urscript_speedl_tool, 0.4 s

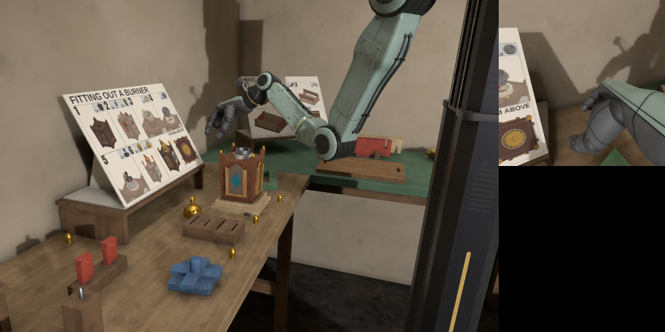R -123 274 1280, -48 82 -32, -56 0 83, 39, tips 19 16 149, 19 96 150, 8 52 89, -13 49 80. Base. Camera 455, 1 30 96, 100 -2 0

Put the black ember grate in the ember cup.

speedl(in_tool([-0.056, 0.218, 0.094, -0.33, -0.11, 0.50]), a=5)
rq_move(169)
set_thumb([0.000, 0.000, 0.000])
set_index([0.000, 0.000, 0.000])
set_middle([0.000, 0.000, 0.000])
set_ring([0.000, 0.000, 0.000])
set_base([0.000, 0.000, 0.000])
